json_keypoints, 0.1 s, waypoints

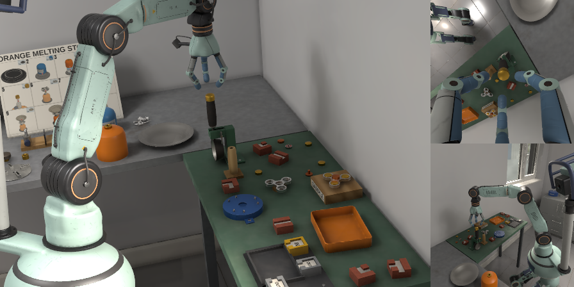R 471 -150 275, 0 0 -100, 88 -47 0, 52, tips 0 -34 147, 29 17 147, -29 17 147. Base. Camera -1299 -1098 1050, 79 42 -44, 43 -90 -9
{"arm": {"points": [470.9, -149.8, 395.5, 439.3, -132.9, 275.5, 502.8, -166.5, 275.5], "thumb": [0.0, -34.1, 146.5], "index": [29.4, 16.8, 146.9], "middle": [-29.4, 16.8, 146.9]}, "base": [0.0, 0.0, 0.000]}

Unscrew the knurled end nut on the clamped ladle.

{"arm": {"points": [471.5, -148.7, 389.5, 441.8, -133.4, 269.4, 501.8, -164.7, 269.6], "thumb": [0.0, -32.1, 146.5], "index": [25.4, 14.8, 145.9], "middle": [-25.4, 14.8, 145.9]}, "base": [-0.1, -0.1, 0.000]}
